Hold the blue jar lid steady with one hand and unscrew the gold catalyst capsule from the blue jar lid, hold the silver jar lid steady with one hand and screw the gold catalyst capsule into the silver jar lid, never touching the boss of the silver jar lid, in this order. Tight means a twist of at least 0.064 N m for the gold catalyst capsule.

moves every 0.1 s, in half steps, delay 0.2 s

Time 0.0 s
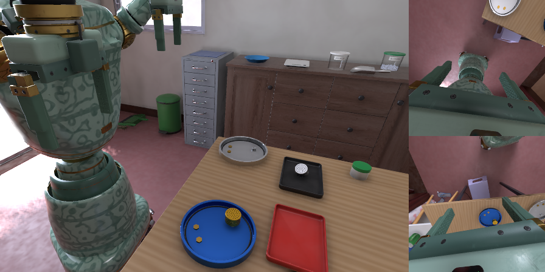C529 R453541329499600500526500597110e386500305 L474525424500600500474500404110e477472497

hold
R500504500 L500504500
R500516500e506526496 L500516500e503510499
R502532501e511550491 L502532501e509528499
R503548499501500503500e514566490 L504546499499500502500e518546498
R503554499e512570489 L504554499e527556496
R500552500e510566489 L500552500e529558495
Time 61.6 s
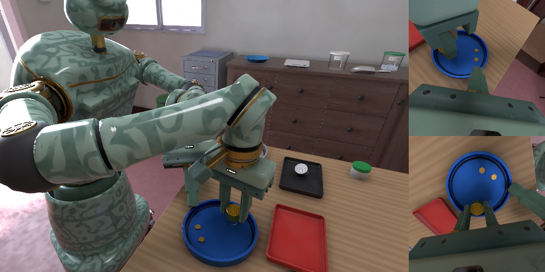C529 R513587328499600500413499549028e444544313 L493586333509566425401500488000e490568444

R500502500497378501500
R500502500499378502500
R500502500500376500500
R500502500500376500500
R500502500500376500500e503524503
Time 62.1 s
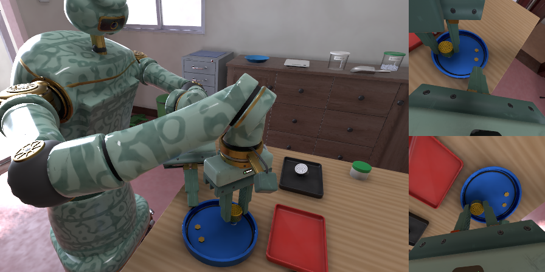C529 R513587328499600499418499443028e446551314 L493586333509566425401500488000e490568444

R500502500500376500500e500510500
R498502499500378500500e499504497
R500500500499378502500e500504500
R500500500499378502500
R500500500499378502500
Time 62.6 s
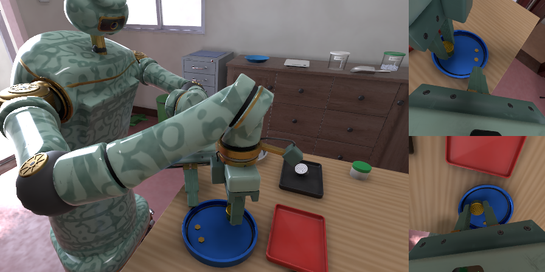C529 R513587328501600499517499401028e446556314 L493586333509566425401500488000e490568444

R500502500500386500500
R500502500500426500500
hold
R500502500499496502500
hold
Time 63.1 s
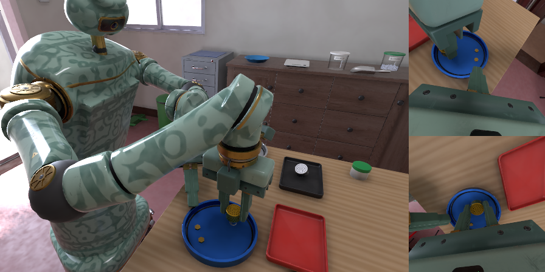C529 R513587328501600500586499449028e448561316 L493586333509566425401500488000e490568444

R500500500500500500500
hold
hold
R501496498
R501492498
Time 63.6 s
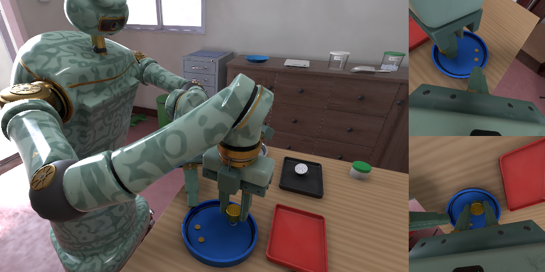C529 R513587328501600500587499451028e448561316 L493586333509566425401500488000e490568444

R500492500
hold
hold
R501502498
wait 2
R501502498
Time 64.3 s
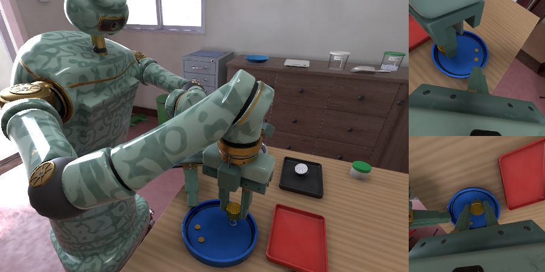C529 R513586328501600500587499451028e448560316 L493586333509566425401500488000e490568444

R501504498
hold
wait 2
R501490498 L502508501
R500480500 L504496501
R503470510500498500500 L506478506504498499500
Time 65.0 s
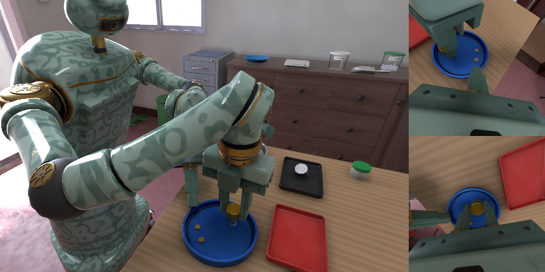C529 R513586328501600500587499451028e448560316 L493586333509566425401500488000e490568444

R507462523 L508458520502496501500
R517458555500496500500e524456521 L515448554502494501500
R527460581500492500500 L527448588502492501500
R533468600500492500500 L535458607502492501500
R536478605500492500500 L537470614502492501500e550488600
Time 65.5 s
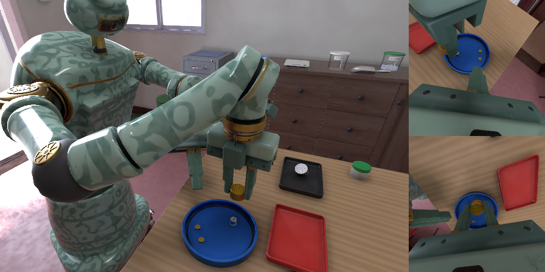C529 R516578335501600500588499453028e451552318 L495578340512568427401500484000e493564448

R536486605500492500500 L536484616502490501500
R534490603500492500500 L536492616502490501500
R536494605500492500500 L537500619502490501500
R536498605501492498500 L538506617502492501500
R534500603501492498500 L537516614502492501500
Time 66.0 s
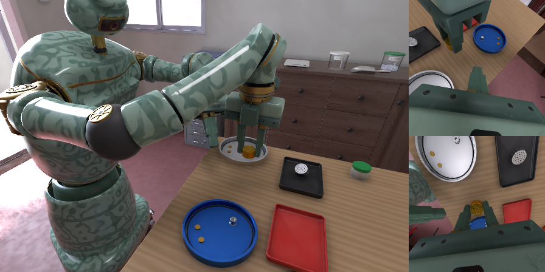C529 R525573360500600500591500459028e463545334 L504572367517568429403500477000e505562473

R534504603501492498500 L534526611502492501500
R531508589501494498500 L527536594502492501500
R522512571501494498500 L520542570502494501500
R515512548 L511540542502496501500
R510512527500498500500 L506532519
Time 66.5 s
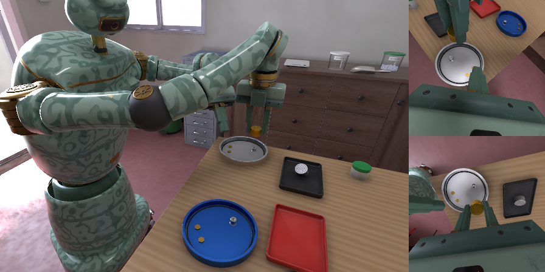C529 R535574388500600500594500465028e473544356 L514578397523568431405500469000e507567501

R502508511 L501518504
L499506502500498500500
hold
hold
hold
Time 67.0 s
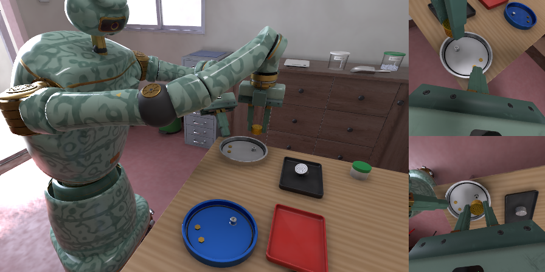C529 R536576393500600500594500467028e475545364 L516584401524568431406500467000e505571507

R500498500
hold
L498500499
hold
R498500499
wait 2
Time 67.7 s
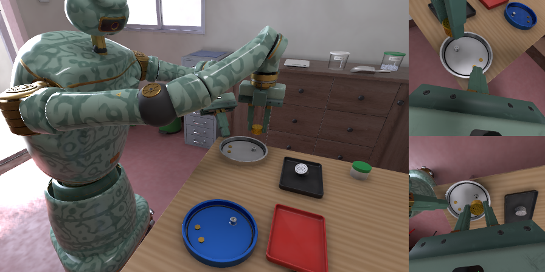C529 R537576393500600500594500467028e475545364 L516584401524568431406500467000e505571507

L496502499
L492508493
L488514492
L489516494
L494514498
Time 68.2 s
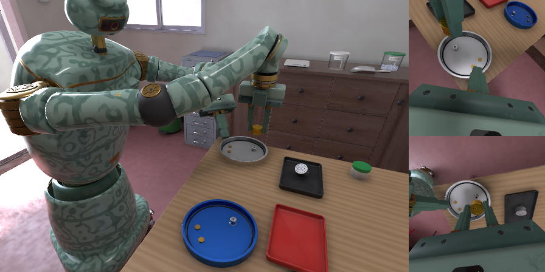C529 R536576393500600500594500467028e475545364 L515585400524568431406500467000e505572506

L498516499
L500518500
L500518500504500501500
hold
hold
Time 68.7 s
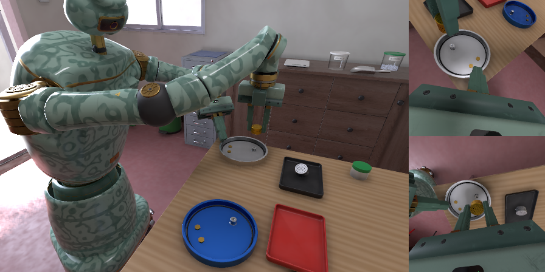C529 R536576393500600500594500467028e475545364 L514586399525567430406500467000e504574506

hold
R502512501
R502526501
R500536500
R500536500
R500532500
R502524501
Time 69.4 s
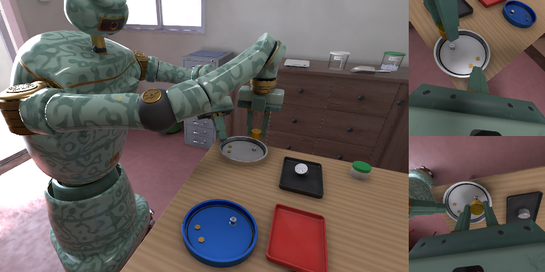C529 R536581394500600500594500467028e475549363 L514586399525567430406501467000e504574506

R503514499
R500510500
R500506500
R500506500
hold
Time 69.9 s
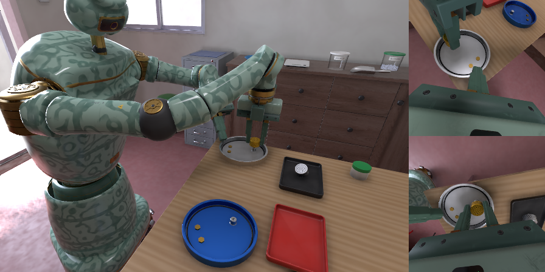C529 R536586394500600500594500467028e475553362 L514586399525567430406501467000e504574506

R501504498
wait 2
R502504501
R502502501
R502500501
R501500503
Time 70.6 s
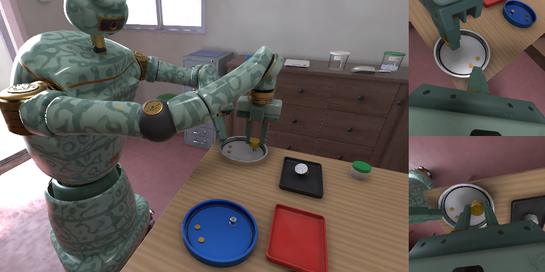C529 R536587394500600500594500467028e475554362 L513586399525567430406501467000e504574506

R501498503
hold
R501500503
R502502501
R502504501
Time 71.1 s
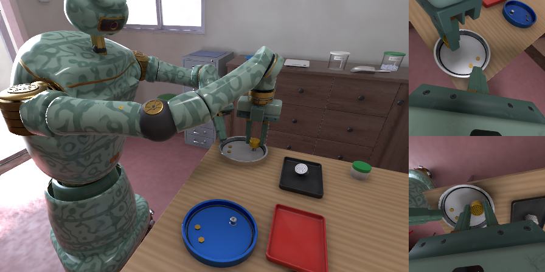C529 R536587394500600500594500467028e475554363 L514586399525567430406501467000e504574506

hold
hold
R502504501501548498500
R503504499501598498500
R503504499503622499500
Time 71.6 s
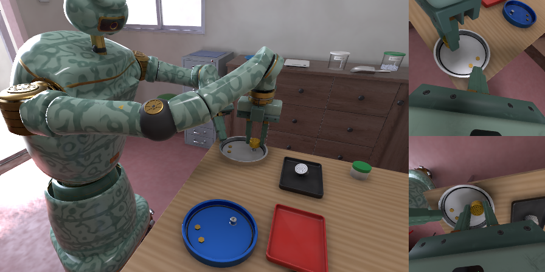C529 R536587394499600500594500467028e475554363 L513586399525567430406501467000e504574506

R503504499501624498500
R502504501501622498500
R500506500501624498500 L502518501
R500506500501624498500
R500506500501624498500
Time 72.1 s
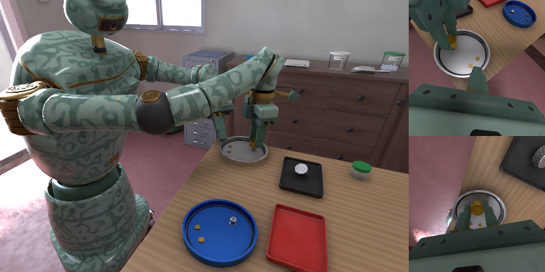C529 R537587394500600500510500401028e475549361 L513586399525567430406501467000e504574506

R500506500502626501500
R499506502502622501500
R499506502503624499500e496472494
R499506502503622499500
R499506502503622499500
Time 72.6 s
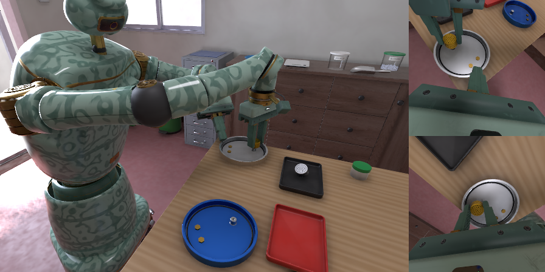C529 R536587393500600499421500439028e474543359 L513586399525567430406501467000e504574506

R499506502503624499500
R501506503501624498500
R501506503501622498500e494472504
R501506503501624498500
R503506503501624498500
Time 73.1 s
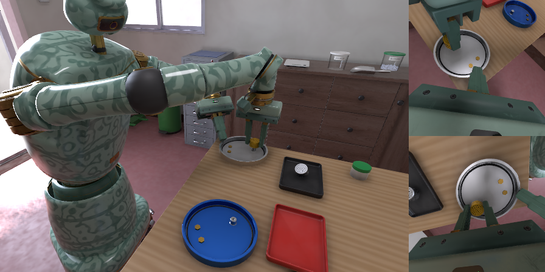C529 R536588393499600499416500554028e473536359 L513586399525567430406501467000e504574506

R503506503501624498500e497492501
R503506503501624498500e499500497 L503520499
R504506501501624498500e499504496
R504506501501622498500e501504498
R506506502501622498500
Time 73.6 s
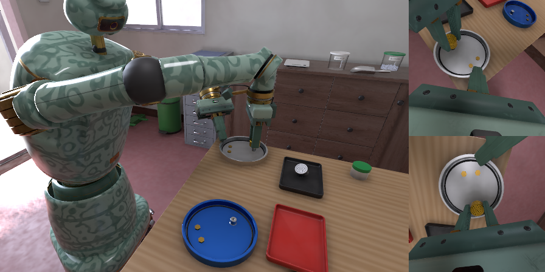C529 R535588394499600500513500599028e472532361 L514586399525567430406501467000e504574506

R506506500501622498500e498500499
R506506500501622498500e501508496
R504508499501616498500
R504506499499576497500
L502518501
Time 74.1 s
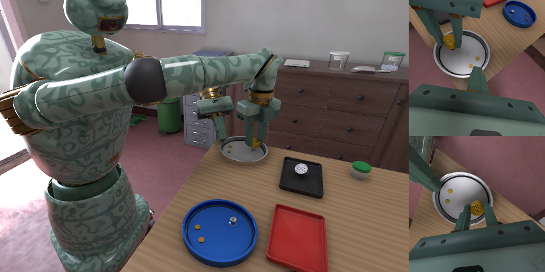C529 R536588394499600500595501532028e472532361 L513586399525567430406501467000e504574506

hold
R503506497501500498500
L503518499
hold
R503502499500500500500
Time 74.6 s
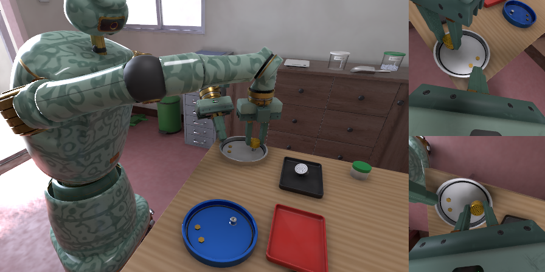C529 R536588394499600500599501510028e472531362 L513586399525567430406501467000e504574506

hold
hold
hold
R501502498500500500512
hold
hold
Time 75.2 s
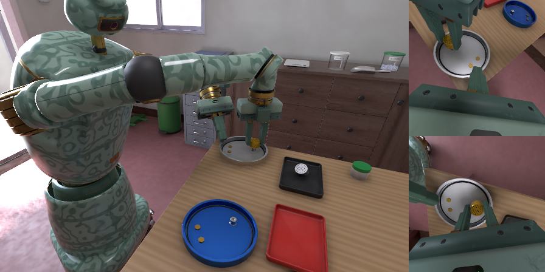C529 R536588394499600500600501510028e472531362 L514586399525567430406501467000e504574506

R502500501
R502500501500496500500
R502502501500460500500
R501506498498414499500
R501506496498386499500
R501504498500380500500
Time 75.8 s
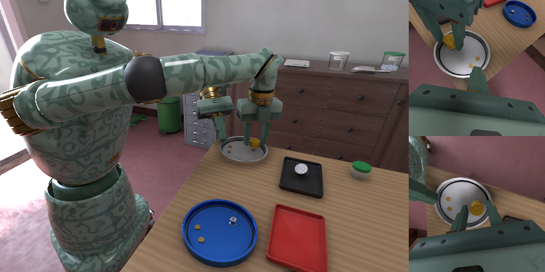C529 R536588394499600500599501513040e472532362 L514586399525567430406501467000e504574506

R500502500499382502500
R500502500499382502500
R500502500497380501500
R501502498498382499500
R500500500500382500500
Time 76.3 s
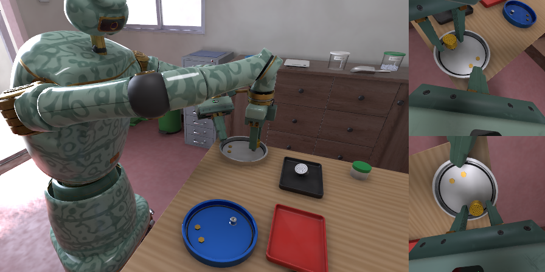C529 R536588394500600500530500596040e473539359 L514586399525567430406501467000e504574506

R500500500499380502500e503518503
R502502501497382501500
R502502501497382501500
R501502498497382501500
R500500500500382500500
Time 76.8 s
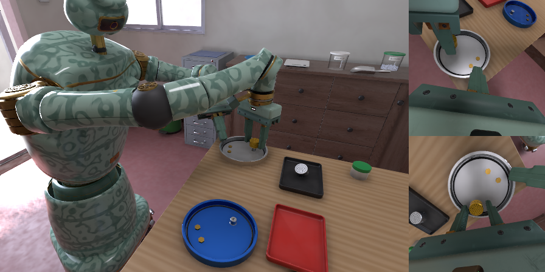C529 R536588394500600500437500578040e474545359 L514586399525567430406501467000e504574506

R500502500500380500500
R502502501498382499500
R502502501497380501500
R500500500499382502500
R501500498500382500500
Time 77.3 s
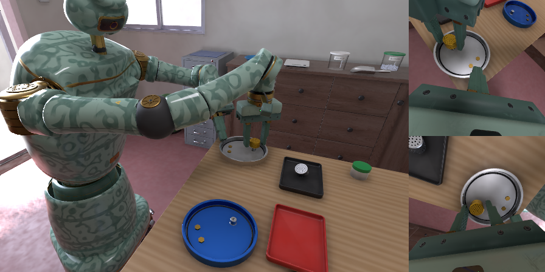C529 R536588394501600500405501470040e475551360 L514586399525567430406501467000e504574506

R500502500500382500500
R500502500498382499500e502510505
R500500500498382499500e501502498
R501500498500380500500e503494497
R503500499499380502500e500496500
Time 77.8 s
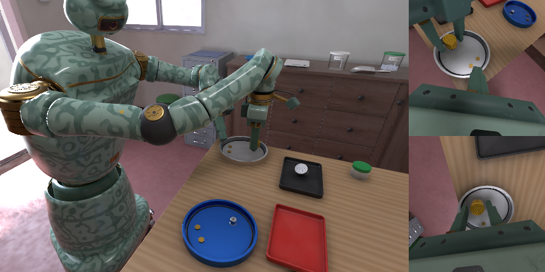C529 R536588394500600500481500402040e475556363 L514586399525567430406501467000e504574506

R503500499497380501500e499500504
R500500500500384500476
R500502500500420500500
R500502500500466500500
hold
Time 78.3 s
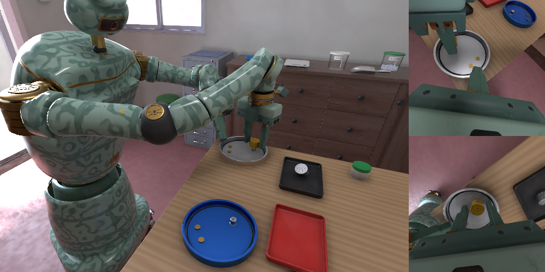C529 R536588394500600500571500430040e475556363 L514586399525567430406500467000e504574506

R500502500500504500500
R500502500500540500500
R500502500500588500500
R502502501500618500500
R502502501501624498500
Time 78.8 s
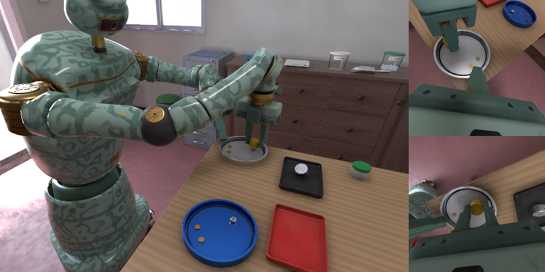C529 R536588394500600500581500441028e475557363 L514586399525567430406501467000e504574506

R502502501501626498500
R500502500501622498500
R500502500501620498500
R502502501503624499500
R502502501503624499500
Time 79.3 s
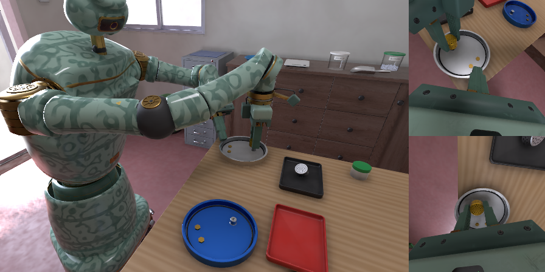C529 R536588394500600500485500401028e475550360 L514586399525567430406501467000e504574506

R502502501501624498500
R502502501501624498500
R502502501501622498500
R502502501501622498500
R503502499501624498500e494472498
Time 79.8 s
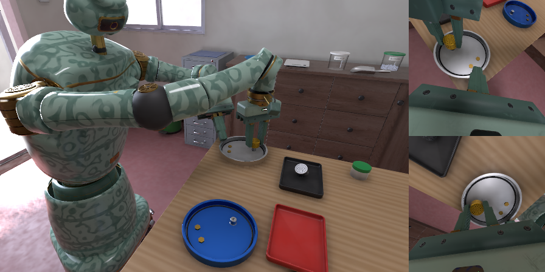C529 R536588394500600500404500472028e474544359 L514586399525567430406501467000e504574506

R503502499501622498500
R503502499501622498500
R503502499501624496500
R503502499499624497500e492470504
R503502499499622497500
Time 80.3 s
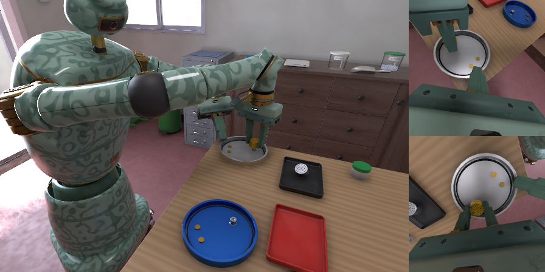C529 R536588394499600500424499566028e473538360 L514586399525567430406501467000e504574506

R503502499499624497500
R503502499501622498500e499490502
R503502499501622498500e501500498
R503502499501622498500e501504496
R503502499501624498500e501504496
